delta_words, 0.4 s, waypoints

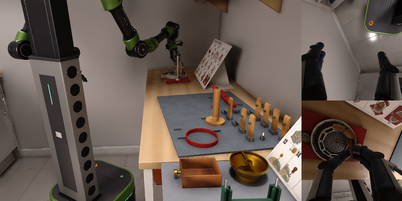R 167 325 1596, 23 95 -21, 35 -29 -89, 3, tips 0 -11 145, 12 9 146, -12 9 147. L -537 454 1536, 15 95 26, -49 30 -82, 126, tips 0 75 145, 12 -74 147, -12 -74 147. Base. Camera 1339, -1 36 93, 100 4 0

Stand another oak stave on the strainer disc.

R right 3 down 1 near 3 tipleft 1 close 3t500510496i500491496m500492496 L right 0i500500500m500500500 B500500500
